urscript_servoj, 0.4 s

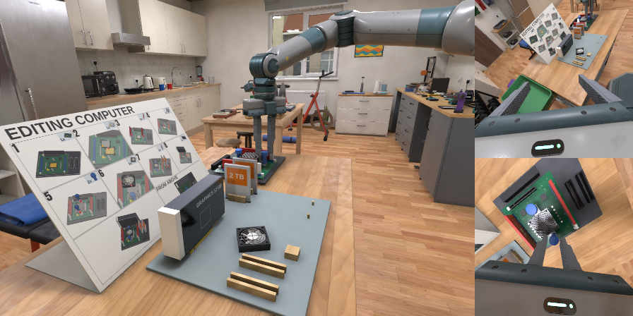R joints 103 48 -119 97 -83 70 101, 624 -334 84, 0 0 -100, -82 -57 0, 33. L joints 18 94 -8 100 -48 62 -63, 554 482 329, 48 -62 -62, -86 -47 -20, 128. Torso joints 744. Base. Camera 552 478 337, 19 -93 -32, -98 -19 -3
servoj([1.7986, 0.8373, -2.0712, 1.6867, -1.4513, 1.2284, 1.7581]) # right
rq_move(190) # right
servoj([0.3170, 1.6329, -0.1325, 1.7523, -0.8354, 1.0796, -1.1016]) # left
rq_move(0) # left
set_torso([0.744])
set_base([0.000, 0.000, 0.0000])

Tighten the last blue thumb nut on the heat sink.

servoj([1.7769, 0.8440, -2.0347, 1.6866, -1.4679, 1.2520, 0.6693]) # right
servoj([0.2963, 1.6402, -0.1197, 1.7515, -0.8259, 1.0731, -1.1081]) # left
set_base([0.000, 0.000, 0.0001])
